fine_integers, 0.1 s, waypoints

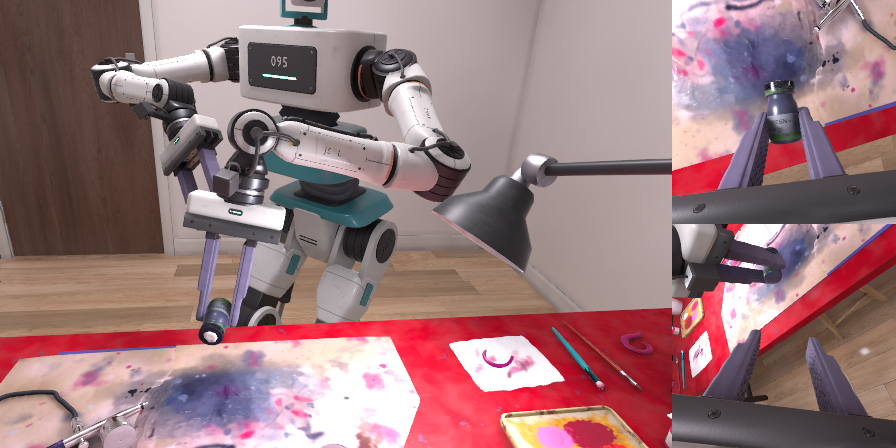R 456 131 159, 26 70 -67, 15 -71 -68, 52. L 573 280 81, 29 1 -96, 62 -77 18, 33. Camera 931 732 454, -75 -54 -38, -60 80 5
45636,13064,15891,-23345,-518,-3920,5244,57293,28034,8118,28387,10314,4309,3315

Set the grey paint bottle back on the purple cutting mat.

45650,12947,15895,-23312,-442,-3798,5244,58212,28423,5907,30394,7983,5323,0
